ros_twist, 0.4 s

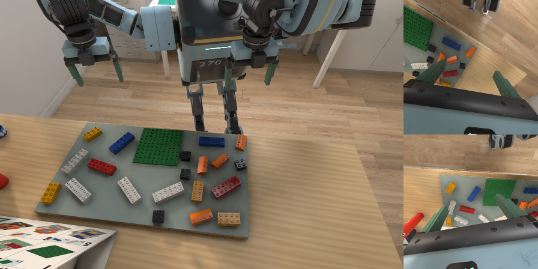R 313 -445 265, 0 0 -100, 0 100 0, 110. L 430 -12 280, 0 0 -100, 0 100 0, 110. Base. Camera 923 -237 683, -62 11 -77, 18 98 0

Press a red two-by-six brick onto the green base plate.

right_twist: {linear: {x: 0.000, y: 0.000, z: 0.000}, angular: {x: 0.00, y: 0.00, z: 0.00}}
right_gripper: {position: 0.110}
left_twist: {linear: {x: 0.000, y: 0.000, z: 0.000}, angular: {x: 0.00, y: 0.00, z: 0.00}}
left_gripper: {position: 0.110}
cmd_vel: {linear: {x: 0.036, y: 0.087}, angular: {z: 0.169}}
